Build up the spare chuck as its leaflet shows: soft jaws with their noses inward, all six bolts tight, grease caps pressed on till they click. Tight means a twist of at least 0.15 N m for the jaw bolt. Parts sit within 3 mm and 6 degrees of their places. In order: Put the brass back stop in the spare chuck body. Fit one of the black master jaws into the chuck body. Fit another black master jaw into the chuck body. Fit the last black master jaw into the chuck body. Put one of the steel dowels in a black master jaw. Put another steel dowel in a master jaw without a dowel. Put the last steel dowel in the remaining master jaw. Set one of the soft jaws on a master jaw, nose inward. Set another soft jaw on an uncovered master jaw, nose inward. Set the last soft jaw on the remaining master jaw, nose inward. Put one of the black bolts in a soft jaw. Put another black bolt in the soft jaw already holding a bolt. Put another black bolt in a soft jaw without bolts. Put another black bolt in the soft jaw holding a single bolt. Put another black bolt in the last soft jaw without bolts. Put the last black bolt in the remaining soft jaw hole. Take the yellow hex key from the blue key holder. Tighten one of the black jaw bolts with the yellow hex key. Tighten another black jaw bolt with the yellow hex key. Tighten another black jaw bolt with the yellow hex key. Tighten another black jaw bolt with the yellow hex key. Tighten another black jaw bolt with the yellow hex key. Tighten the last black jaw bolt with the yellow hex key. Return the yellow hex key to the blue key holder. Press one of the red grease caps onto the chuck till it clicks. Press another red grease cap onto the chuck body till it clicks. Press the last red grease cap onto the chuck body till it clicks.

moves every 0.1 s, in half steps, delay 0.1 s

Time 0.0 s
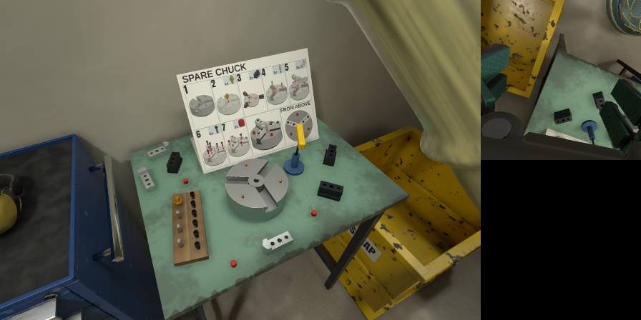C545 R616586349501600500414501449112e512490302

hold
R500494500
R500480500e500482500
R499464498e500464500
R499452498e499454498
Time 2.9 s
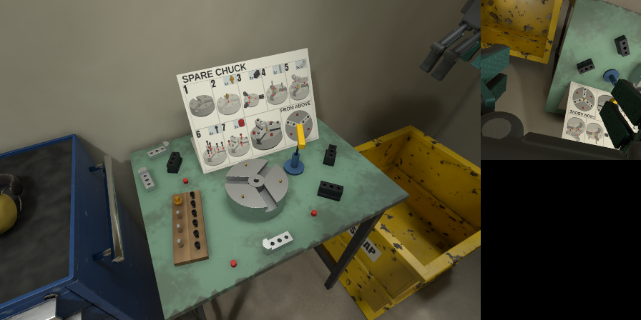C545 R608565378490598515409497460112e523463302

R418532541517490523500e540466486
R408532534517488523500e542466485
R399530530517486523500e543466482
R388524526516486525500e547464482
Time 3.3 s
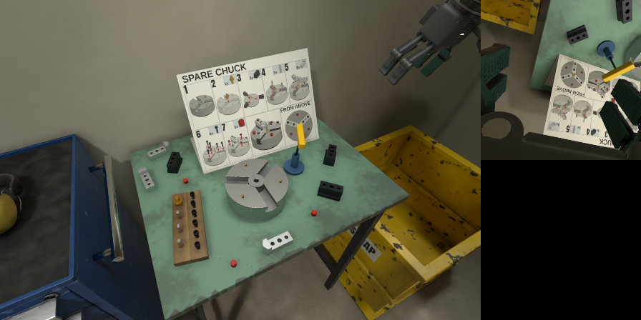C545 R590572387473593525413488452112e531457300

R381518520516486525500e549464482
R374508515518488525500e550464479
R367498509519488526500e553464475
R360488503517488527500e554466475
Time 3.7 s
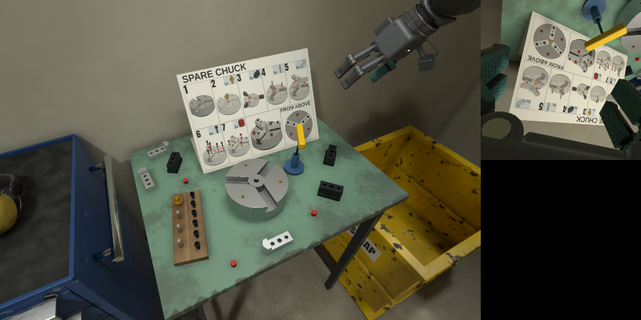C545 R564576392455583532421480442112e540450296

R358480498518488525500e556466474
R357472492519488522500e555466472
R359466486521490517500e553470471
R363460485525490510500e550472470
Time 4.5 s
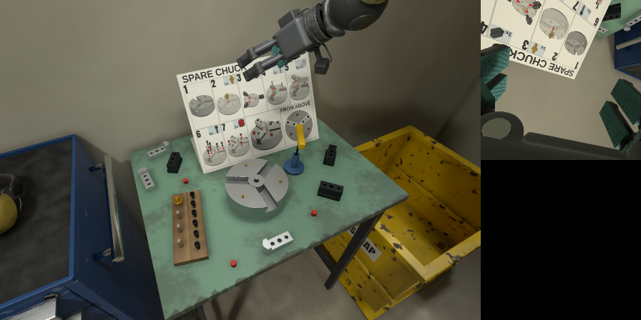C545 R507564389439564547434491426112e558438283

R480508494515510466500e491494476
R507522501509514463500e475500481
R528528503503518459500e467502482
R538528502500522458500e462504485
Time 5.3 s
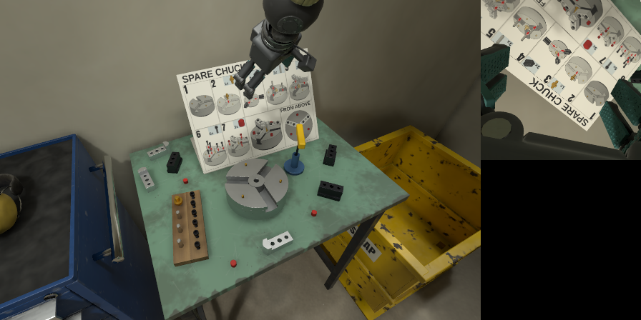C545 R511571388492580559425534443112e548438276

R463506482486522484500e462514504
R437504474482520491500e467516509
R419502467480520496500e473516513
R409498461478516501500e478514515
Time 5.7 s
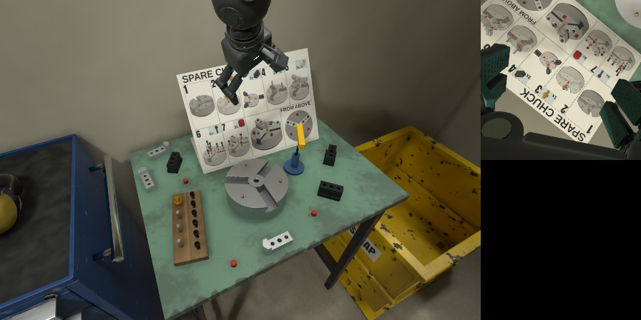C545 R502572384509587549420536452112e541441276

R405496456477514507500e481512516
R403494453477512508500e485512516
R405494447476508509500e488512517
R411492447476506509500e490512516
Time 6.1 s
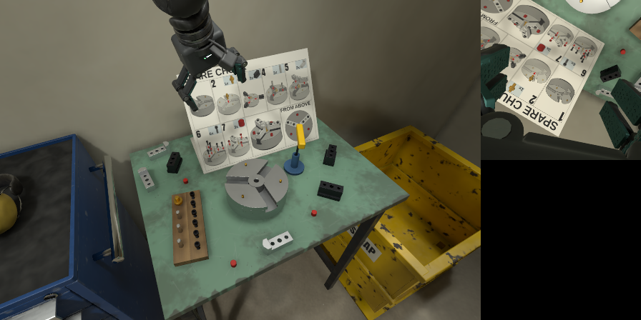C545 R481572373510594533414525455112e536444279

R417490446477504508500e492510515
R424488445477504508500e492510515
R431488451477502508500e493508514
R439488454479502508500e495508513
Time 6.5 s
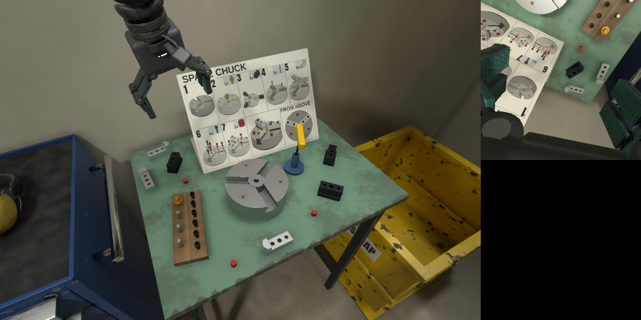C545 R463569362506598517412513455112e533446281

R447488458483500506500e496508511
R457486465486500507500e498506510
R464488470487500506500e500504509
R475492479491500504500e499504507
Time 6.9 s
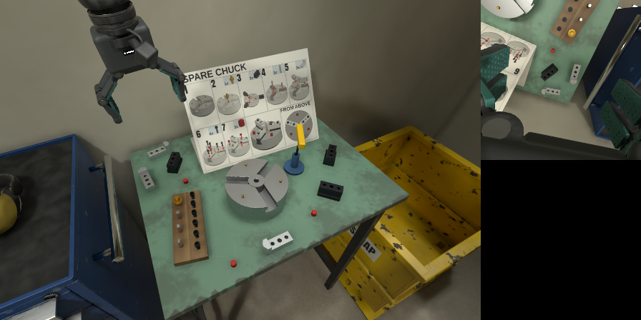C545 R452567353502600504411503454112e531448282

R482496486493500503500e499502507
R491498491
hold
hold
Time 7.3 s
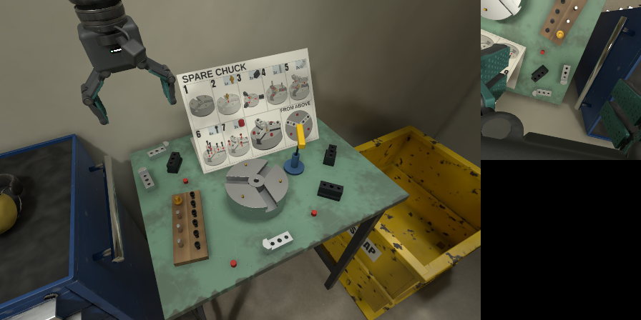C545 R449566350500600500411500454112e530448283

hold
R503518501500500500460
R507542501500500500460
R508570503500500500460
R506586504500500500460
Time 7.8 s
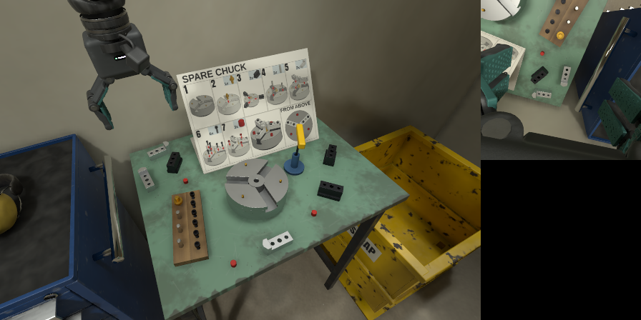C545 R450570350500600500411500454100e530449284

R504596500500500500460
R502596499500500500468
R502596499
R503596501
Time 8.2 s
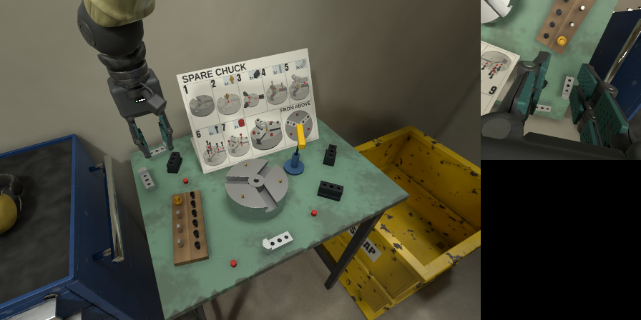C545 R451590350500600499411500454027e523456291

R501596502
R500596500
R499596498
R500592500
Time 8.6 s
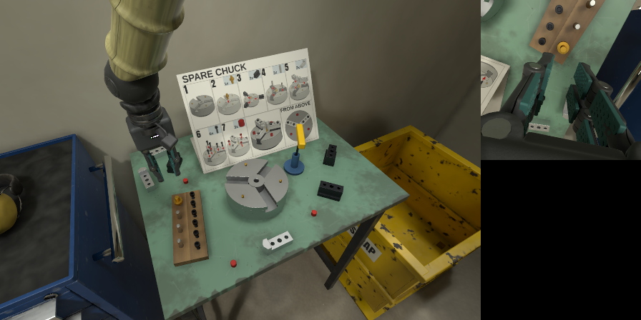C545 R451611350500600499411500454028e515466298

R500574500
R500552500
R502526499
hold
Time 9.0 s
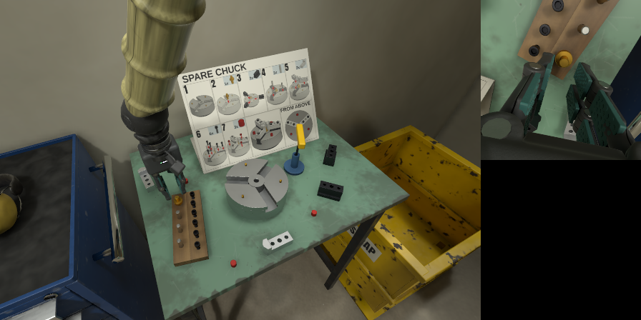C545 R451628350500600500411500454028e509475303

hold
hold
R497514499
R496528502
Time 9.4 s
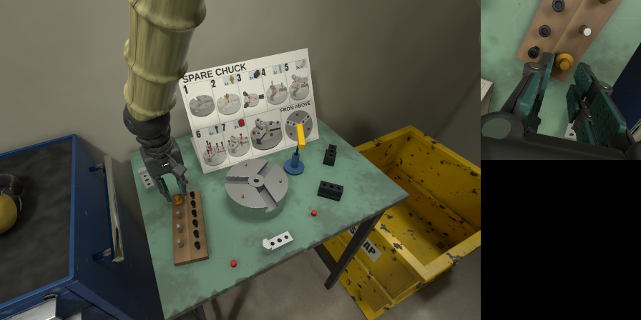C545 R451629350500600500411500454028e509475303

R496526502
R498512501
hold
hold
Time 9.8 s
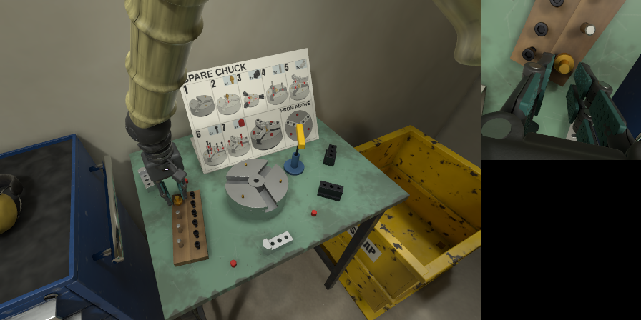C545 R451634351500600500411500454028e507479304

R500500500500500500472
R500502500
hold
hold
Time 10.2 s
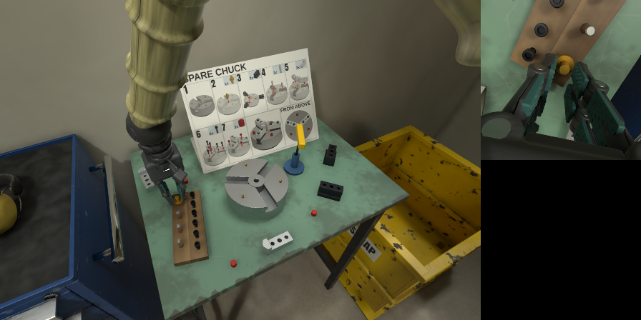C545 R451634351500600500411500454012e507479305

hold
hold
R500480500
R504456500
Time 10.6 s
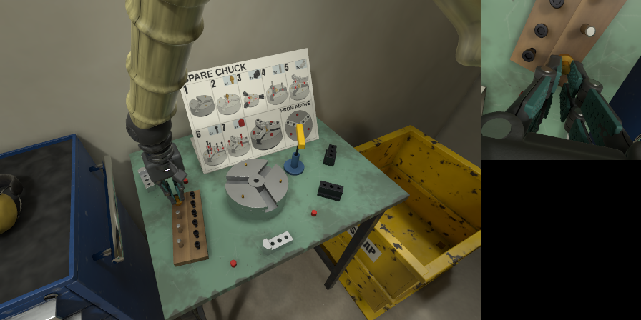C545 R451633351500600500411500454011e507479305

R523434502
R545426506
R569434510
R589452511500502500500
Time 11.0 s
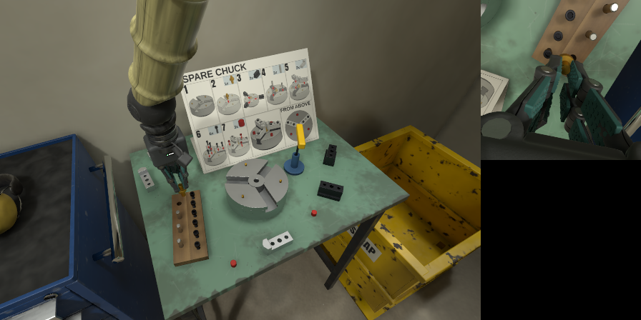C545 R458620352500600500411500454011e514470301

R599468513
R602476514499504498500
R602484516
R604490515499502498500
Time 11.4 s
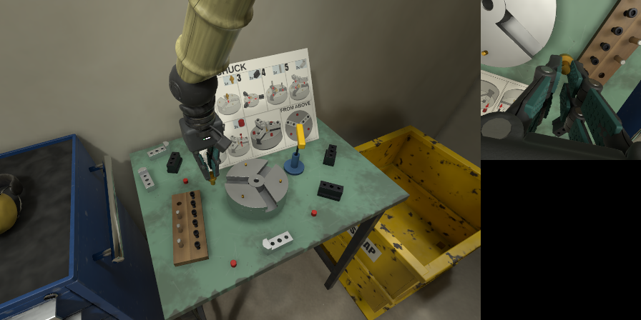C545 R479613354499600500410500456011e529459302

R604496515
R599502513
R573516510499502498500
R543526506
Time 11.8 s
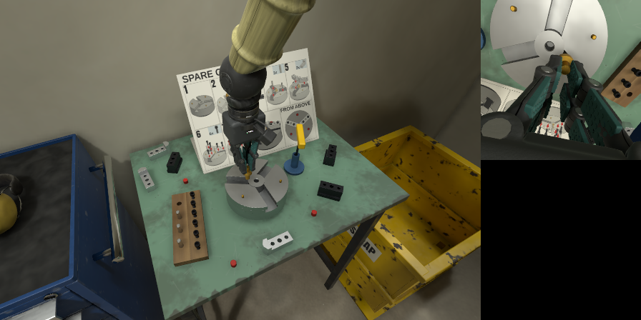C545 R501613357499600500410499457011e543454305

R519522502
R504508500502500499500
hold
hold
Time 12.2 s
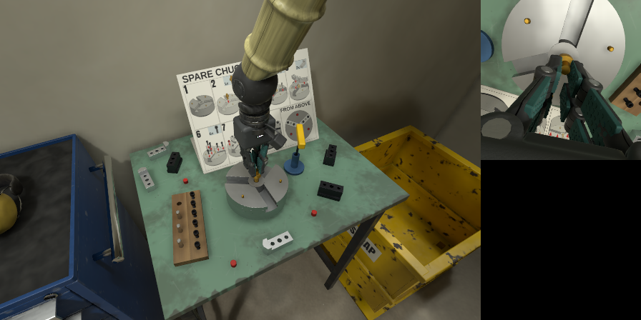C545 R505616358500600500410500457011e544456308

hold
R499498503
hold
R500500500
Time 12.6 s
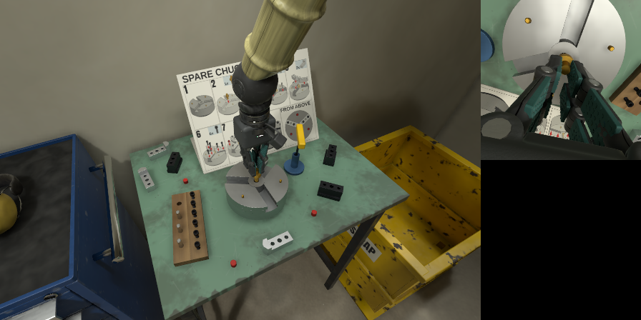C545 R505616358500600500410500457011e544455308

R500506500
R500512500
R500512500
R500512500
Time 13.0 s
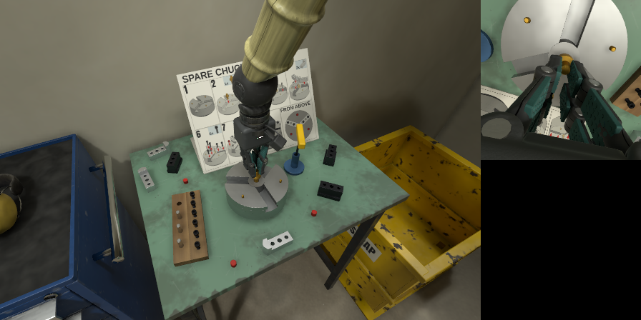C545 R505618358500600500410500457011e544456309

R500510500
R499510498
R499510498
R500510500
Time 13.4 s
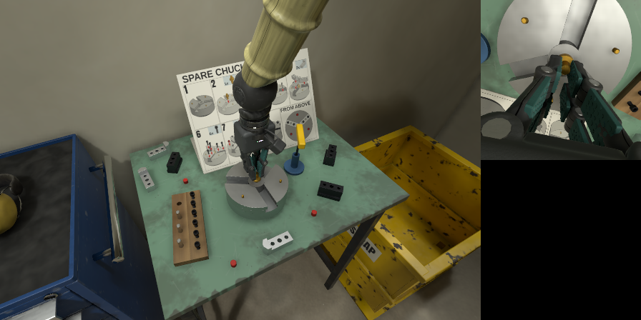C545 R505620358500600500410500457011e543458310

R500510500497500499500
R500508500
R500504500500500500500
hold
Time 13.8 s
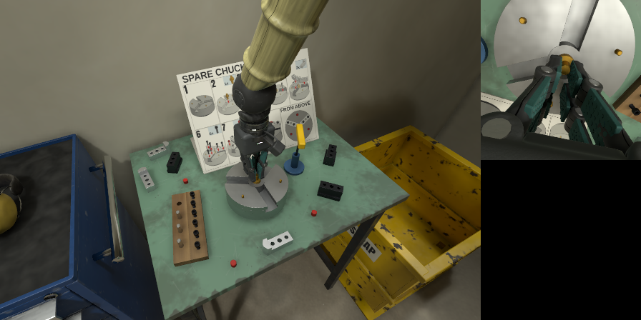C545 R505622358500600499410500457011e542459312

hold
R500500500
R500500500500500500500
hold
hold
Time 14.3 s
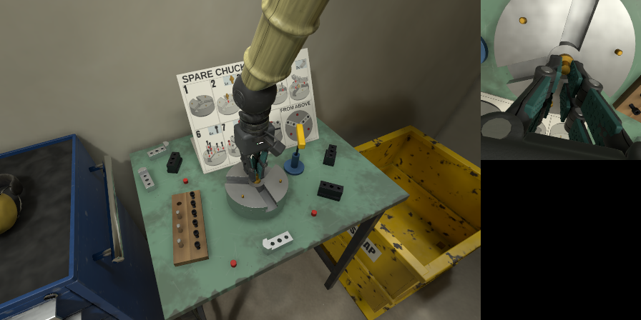C545 R505622358500600499410500457011e542459312

R500500500500500500511
hold
hold
hold
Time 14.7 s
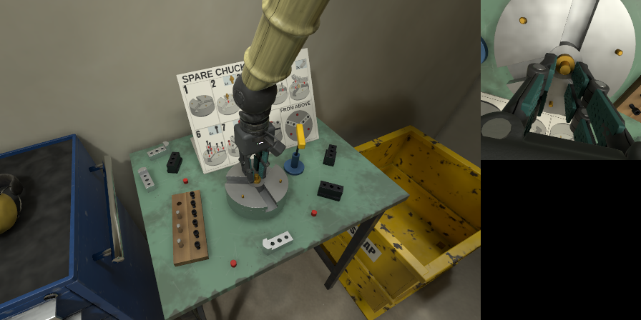C545 R505622359500600499410500457022e542459312

R499492498
R499476498
R507454501500504500500
R521434508500510500500
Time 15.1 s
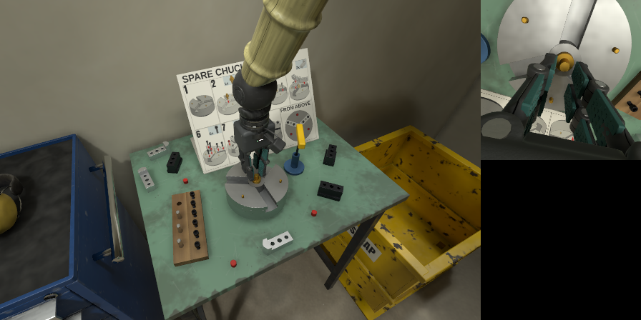C545 R505619359500600499409500458022e543458310

R540424519500516500530
R562436528500522500500
R577454537500524500500
R587470543499526498500
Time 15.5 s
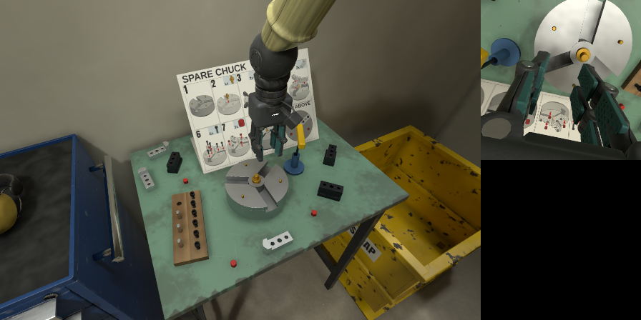C545 R515604363500600500405500470050e552449304

R589480544499528498500
R589490544500530500500
R591496544500532500500
R592504545501532497500
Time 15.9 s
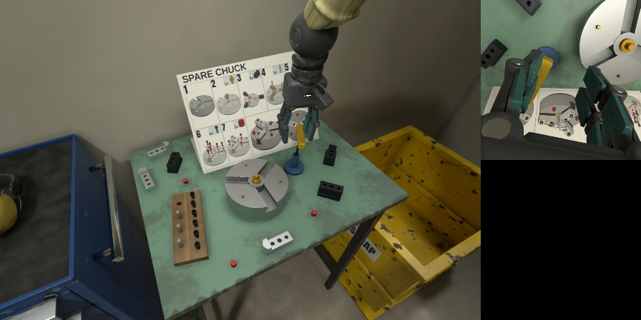C545 R534601373499600499400499491052e563447305

R589512544501530497500
R586524542499530498500
R582540539500530500500
R572558537502528499500
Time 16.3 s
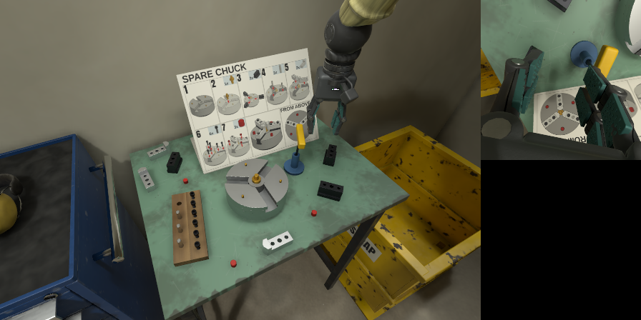C545 R554604382500600499401500515052e570449310

R559572532501526497500
R541584521501522497500
R526586512502518499500
R514570507502514499500
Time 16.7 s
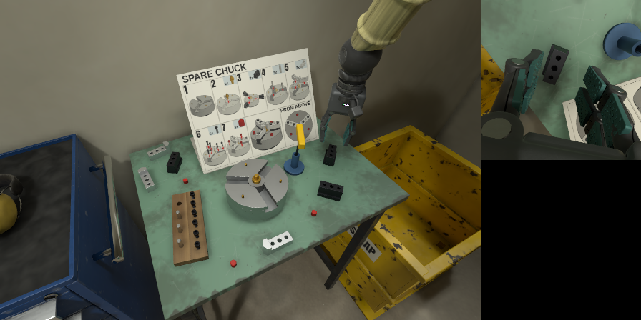C545 R565621388500600499405501533052e572459323

R505546502502508499500
R499520498
R496504497
R497498499500500500500
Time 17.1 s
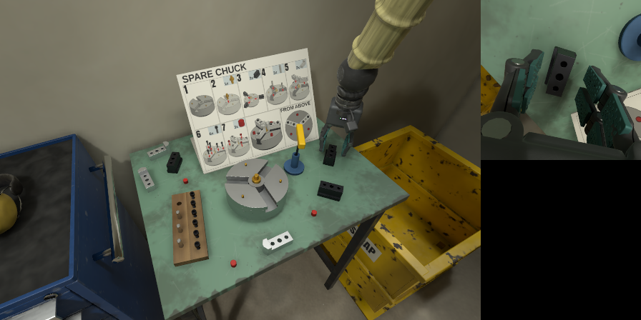C545 R567629389501600500407501537052e571466330

hold
R500500500
R499508498500500500484
R500526496
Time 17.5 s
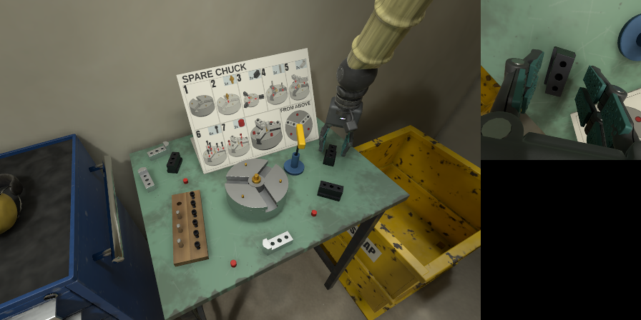C545 R567630389501600499407501537052e571466330

R500536496
R499528498
R498510501
hold
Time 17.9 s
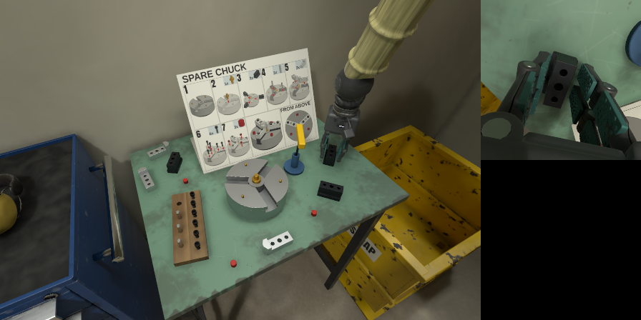C545 R567636388501600499407501538036e570470333

R498500496500500500464
hold
hold
hold
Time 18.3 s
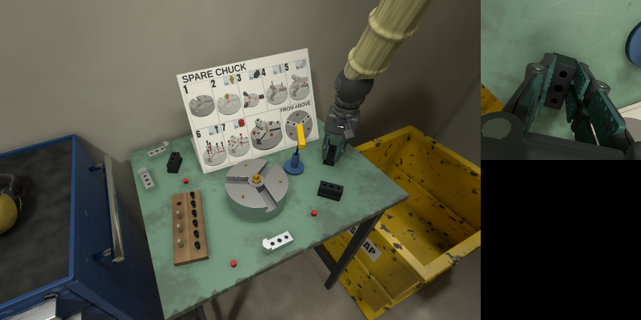C545 R566636388501600499407501538024e570470333

hold
hold
R500476500
R497448499500502500500
R494418496
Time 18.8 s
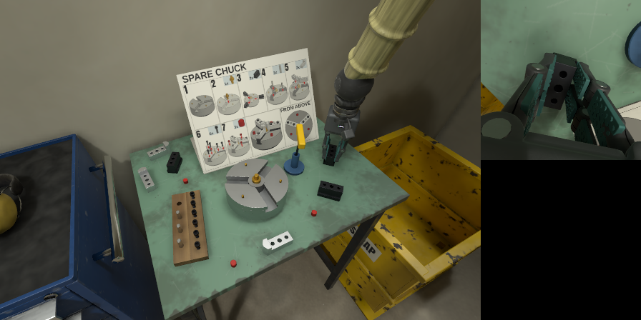C545 R566635388501600499407501538024e570469333

R489396494500502500500e506438438
R480390494500504500500
R470396492500504500500
R453404489500504500500
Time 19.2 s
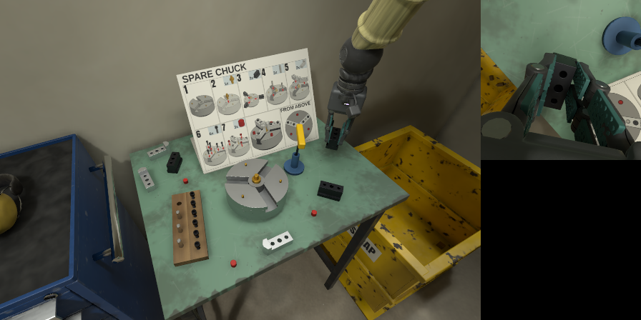C545 R564615387500600499408501540024e571457320

R438410485500504500500
R424426478500504500500
R414444476500504500500
R403466477498504501500
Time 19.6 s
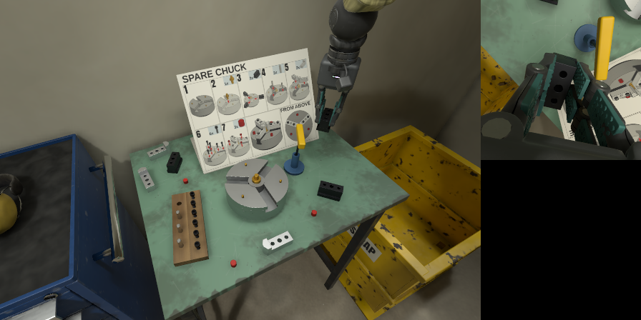C545 R551597384500600499410500543024e563448306

R399486477498504501500
R406518478498504501500
R417548479501504502500
R442576485501504502500
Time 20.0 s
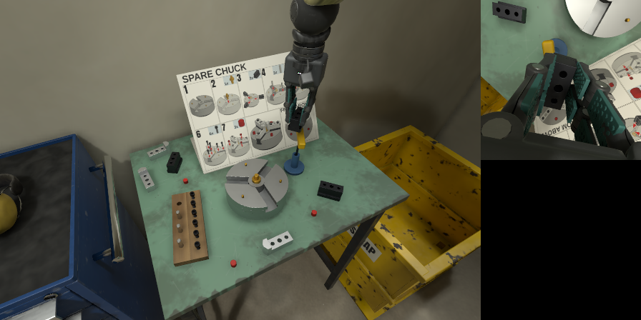C545 R531594379500600498411501545024e550448300

R465590492
R482580495
R494558496500502500500
R499528498
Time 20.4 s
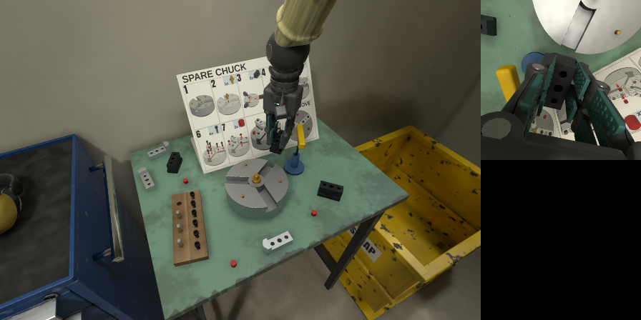C545 R522612377500600498412501547024e541457308

R499508498
hold
R502496499
hold
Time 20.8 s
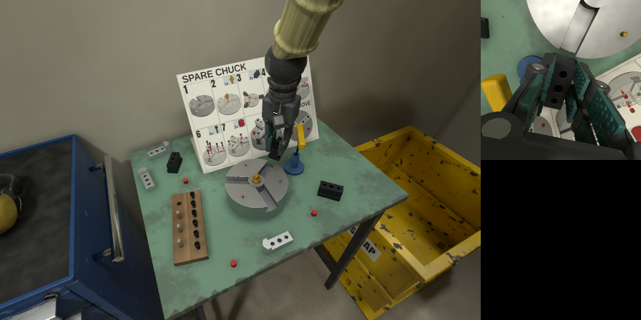C545 R521616377500600498412501547024e540459311

hold
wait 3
R500504500
R501514502502500499500
R501526502
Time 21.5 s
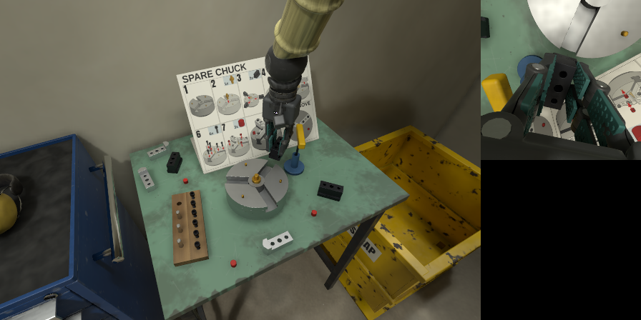C545 R522616377500600498412501547024e540459311

R500532500
R499528498
R499516498
R499504498
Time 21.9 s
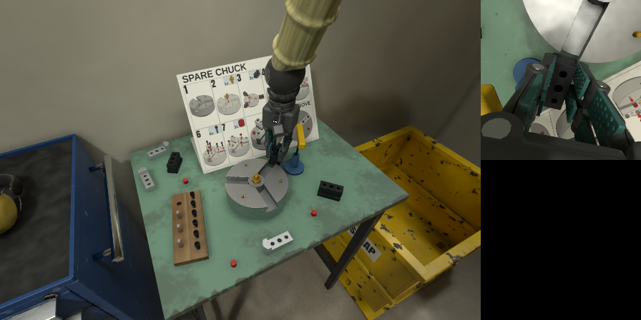C545 R522623377500600498412501547024e538463315

hold
hold
R498496496
R495496494
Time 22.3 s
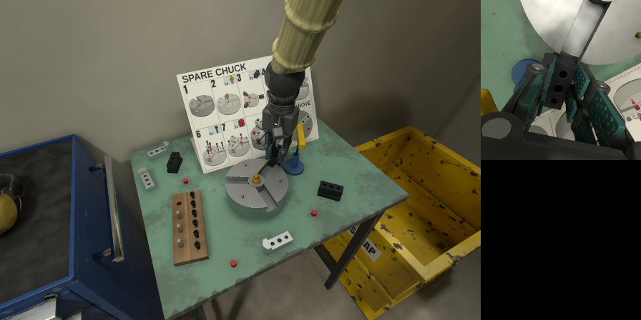C545 R522624377500600498412501547024e538464315

R494498492
R493500494501502502500
R493500494500506500500
R492500493500512500500
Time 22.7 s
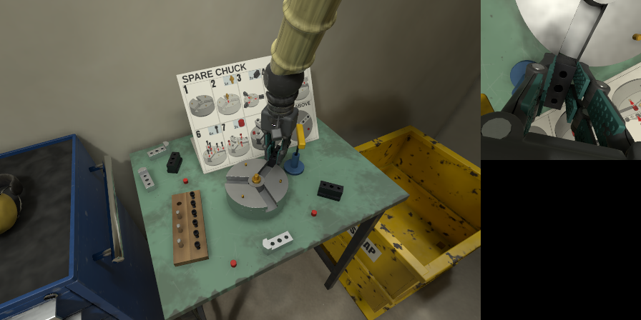C545 R521624376500600499413500549024e537464314

R494496492504516498500
R495496489502514499500
R496496491500508500500
R498496496500504500500
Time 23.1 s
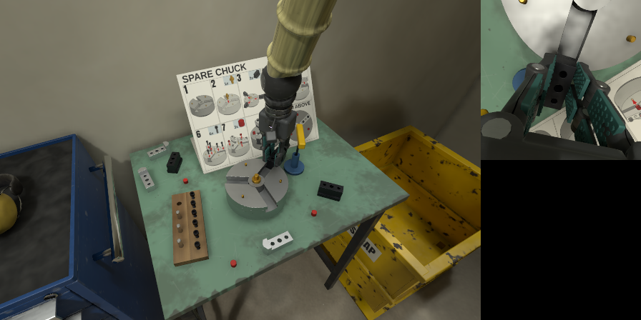C545 R520624375501600500418501557024e534464312

hold
hold
R490496483
R478496468
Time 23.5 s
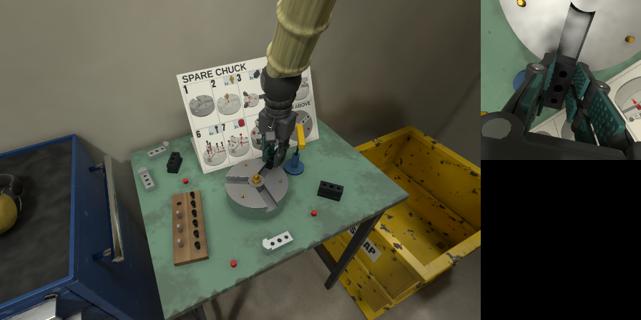C545 R519624374501600500419501558024e533464312

R472496460
R473496462
R479496470
R485496478
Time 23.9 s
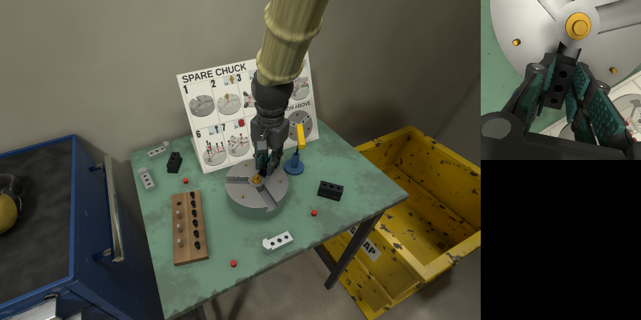C545 R514624366501600500419501558024e529462307

R491496485
R493496490
R496496495
hold
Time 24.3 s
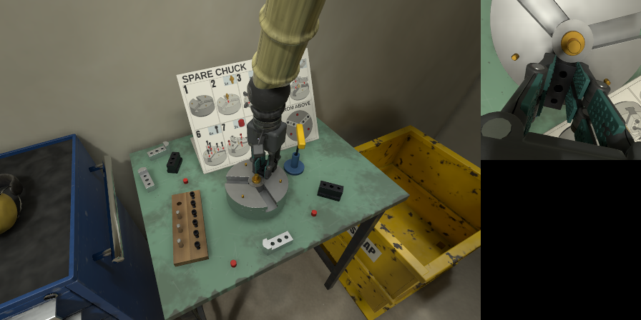C545 R512624364501600500419501558024e528462305

hold
R498498496500500500516
hold
hold
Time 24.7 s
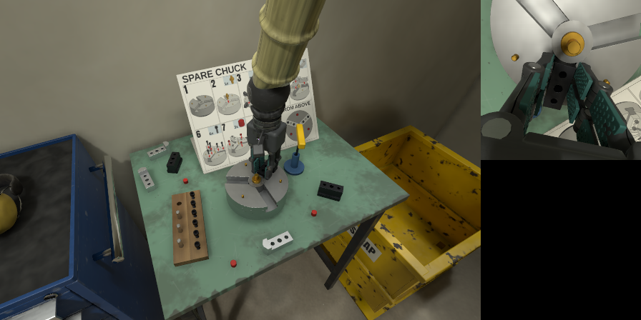C545 R512624363501600500419501558038e528462305

hold
R502490499500496500500
R504468500500492500500
R526454494500472500500
